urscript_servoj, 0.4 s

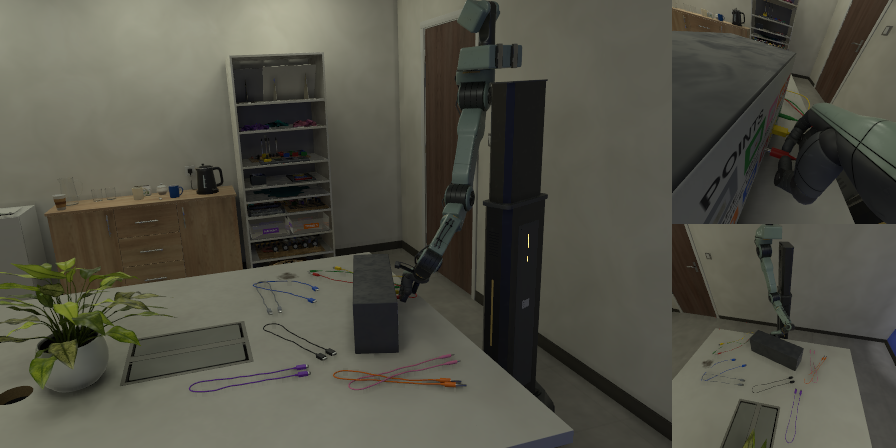R joints -111 20 49 -33 -100 165, 74 427 786, 29 23 -93, 72 -69 6, 0, tips 21 44 128, 24 70 131, 8 54 76, -13 51 67. Torso joints 798. Base. Camera -1240 1668 1574, 78 -57 -26, -60 -80 -5
servoj([-1.9415, 0.3472, 0.8560, -0.5764, -1.7426, 2.8792])
rq_move(255)
set_thumb([0.021, 0.044, 0.128])
set_index([0.024, 0.070, 0.131])
set_middle([0.008, 0.054, 0.076])
set_ring([-0.013, 0.051, 0.067])
set_torso([0.798])
set_base([0.000, 0.000, 0.0000])

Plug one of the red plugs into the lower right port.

servoj([-1.9203, 0.3684, 0.8232, -0.5756, -1.7237, 2.8830])
rq_move(254)
set_thumb([0.027, 0.072, 0.110])
set_index([0.031, 0.043, 0.111])
set_middle([0.008, 0.054, 0.075])
set_ring([-0.013, 0.051, 0.068])
set_base([0.000, 0.000, -0.0006])
